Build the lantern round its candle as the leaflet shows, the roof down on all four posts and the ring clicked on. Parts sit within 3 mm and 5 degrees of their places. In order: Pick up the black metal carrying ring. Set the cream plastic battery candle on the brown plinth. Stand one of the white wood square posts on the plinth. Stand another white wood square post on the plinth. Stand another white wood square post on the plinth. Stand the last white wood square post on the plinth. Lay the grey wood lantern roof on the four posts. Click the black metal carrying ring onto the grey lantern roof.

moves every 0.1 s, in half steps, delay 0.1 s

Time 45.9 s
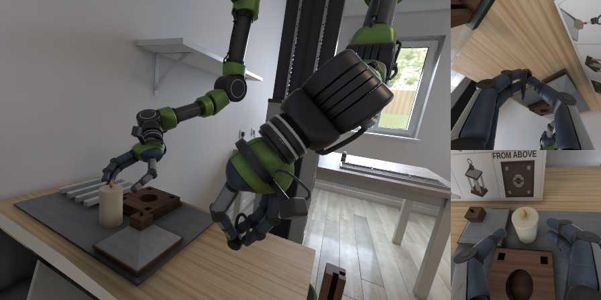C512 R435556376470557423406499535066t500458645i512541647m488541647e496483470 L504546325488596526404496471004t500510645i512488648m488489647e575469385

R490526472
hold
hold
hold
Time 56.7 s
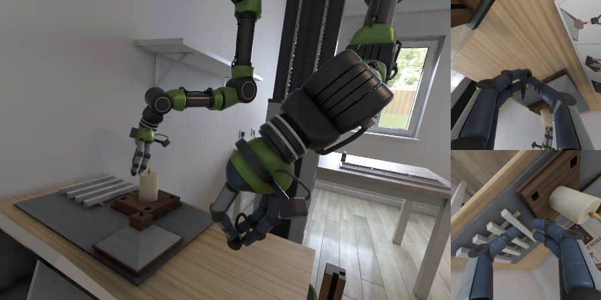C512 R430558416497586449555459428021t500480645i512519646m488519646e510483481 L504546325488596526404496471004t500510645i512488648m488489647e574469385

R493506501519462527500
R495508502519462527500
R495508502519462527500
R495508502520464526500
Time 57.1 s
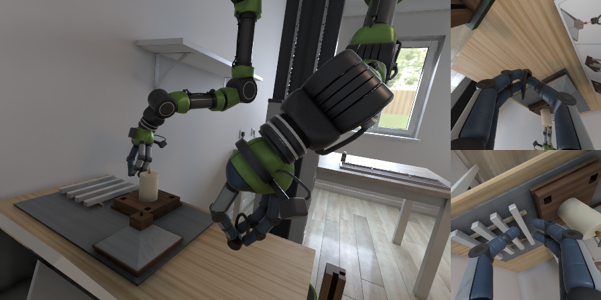C512 R428559416493591458577478440021t500480645i512519646m488519646e511483482 L504546325488596526404496471004t500510645i512488648m488489647e574469385

R497506503518466525500
R497504503515472521500
R498504504513478516500
hold
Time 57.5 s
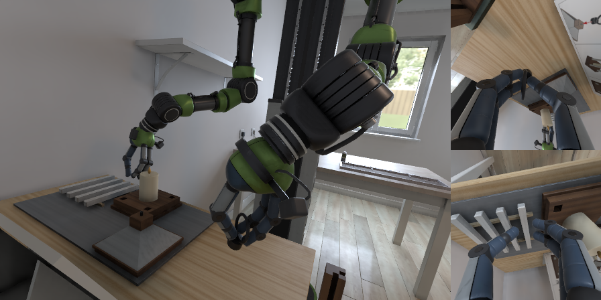C512 R427560417489593465588493452021t500480645i512519646m488519646e511483483 L504546325488596526404496471004t500510645i512488648m488489647e574469385

R500500500
R500498500501498503500
R502498501
hold
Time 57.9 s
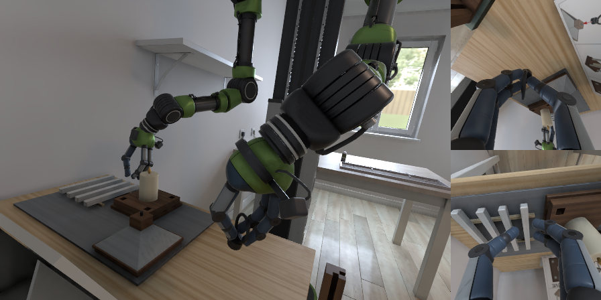C512 R427561416488593466589495455021t500480645i512519646m488519646e511483483 L504546325488596526404496471004t500510645i512488648m488489647e574469385

hold
R502522501
R503546499
R501562498
R501560498
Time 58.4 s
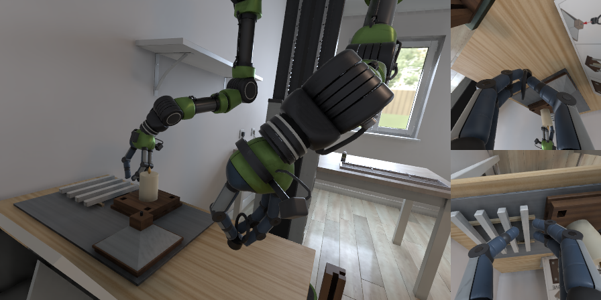C512 R427565416488593466589495455021t500480645i512519646m488519646e510483482 L504546325488596526404496471004t500510645i512488648m488489647e574469385

R503542499
R502522501
hold
hold
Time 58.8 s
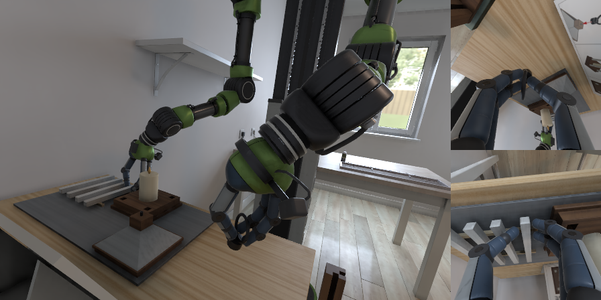C512 R427571416487593466589496455021t500480645i512519646m488519646e508483480 L504546325488596526404496471004t500510645i512488648m488489647e574469385

hold
hold
Rt500503500i500496500m500496500
Rt500504500i500495500
Ri500495500m500495500
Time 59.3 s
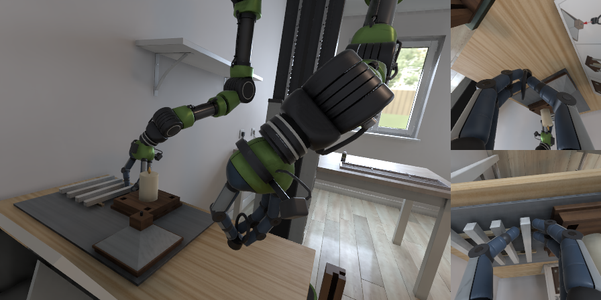C512 R427571416487593466589496455020t500481645i512518647m488518646e508483480 L504546325488596526404496471004t500510645i512488648m488489647e574469384

Rt500504500i500495500m500495500
Rt500504500i500495500m500495500
Rt500501501i500495500m500495500
Rt500505498i500496498m500496498
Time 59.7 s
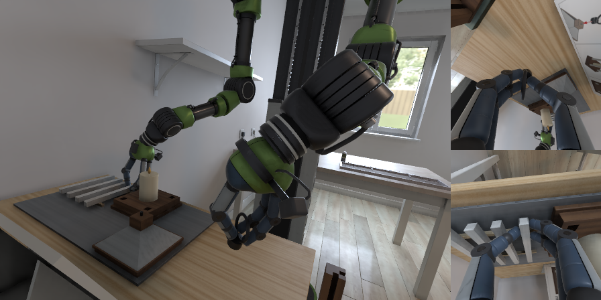C512 R427571416487593466589496454012t500484645i512513647m488513647e508483480 L504546325488596526404496471004t500510645i512488648m488489647e574469384

Rt500517492i500487494m500487494
Rt500528484i500480489m500480489
Rt500529483i500477488m500477488
hold
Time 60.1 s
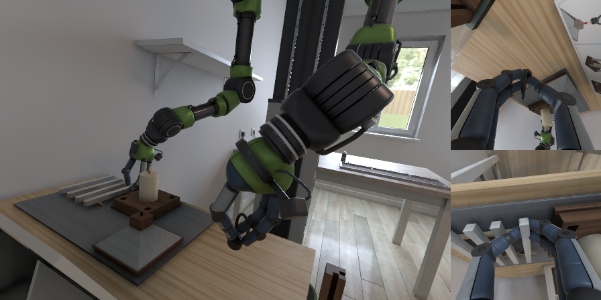C512 R427572416487593466589496455007t500486644i512511646m488511646e508483480 L504546325488596526404496471004t500510645i512488648m488489647e574469384

Rt500527485
hold
hold
R502474501
R503448499502498501500
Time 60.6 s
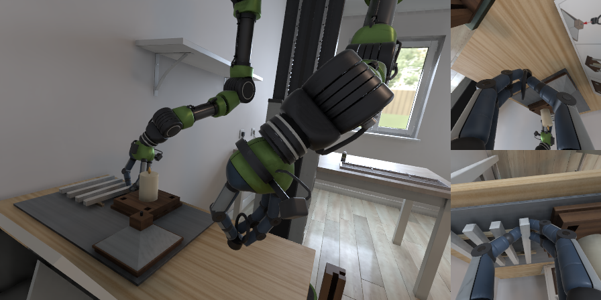C512 R427571416487593466589495455007t500487643i512511646m488511646e508483480 L504546325488596526404496471004t500510645i512488648m488489647e574469385

R503422493509490504500
R504412484517482505500
R506416476527474507500
R507424473531470509500
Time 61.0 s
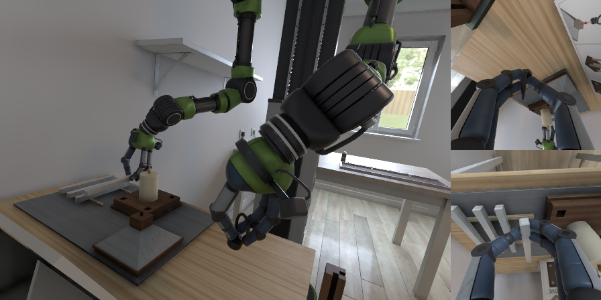C512 R428559414487595473592501461007t500487643i512511646m488511646e510483482 L504546325488596526404496471004t500510645i512488648m488489647e574469385

R507432468535468510500
R507438468535466510500
R506440466537466511500
R508444466537468509500
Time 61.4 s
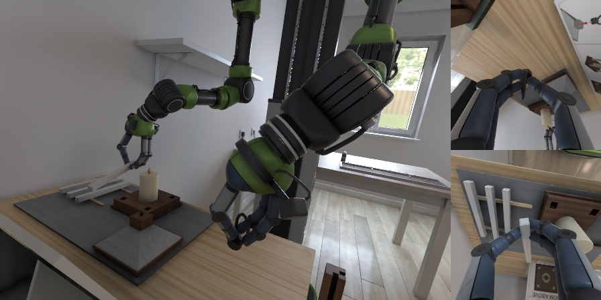C512 R429549410485598489597513480007t500487643i512511646m488511646e507483480 L504546325488596526404496471004t500510645i512488648m488489647e574469385

R508446464537470509500
R508448464538470512500
R508450464538470512500
R508454464540472513500
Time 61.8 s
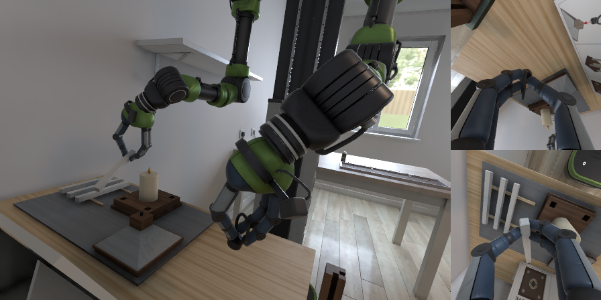C512 R429541405480598505598520498007t500487643i512511646m488511646e504484476 L504546325488596526404496471004t500510645i512488648m488489647e575469385

R508456464540472513500
R508458464539472514500
R508458466538472514500
R509462469538472514500
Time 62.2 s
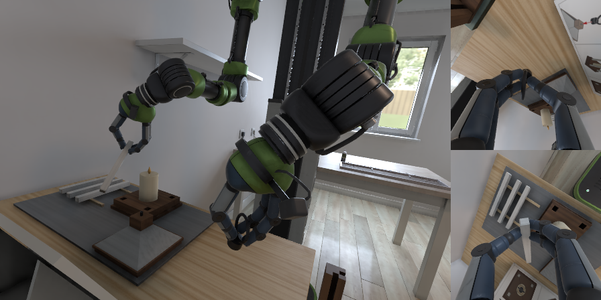C512 R430534399470593522595526518007t500487643i512511646m488511646e501483470 L504546325488596526404496471004t500510645i512488648m488489647e575469385

R508464471538472514500
R508468471537472516500t500526486i500476487m500477488
R507472473537472516500
R506474474539472516500
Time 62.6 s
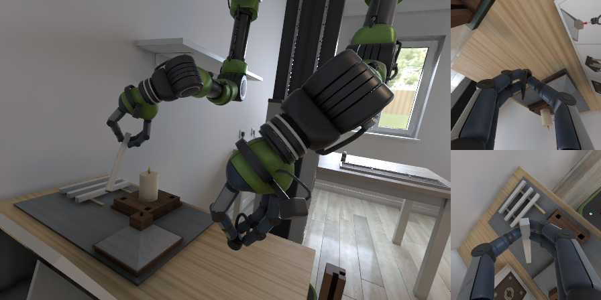C512 R431529395458584535588528538007t500487643i512511646m488511646e500483464 L504546325488596526404496471004t500510645i512488648m488489647e575469385

R507476477539472514500
R509480480539472514500
R507484483539472514500
R507490488540474513500
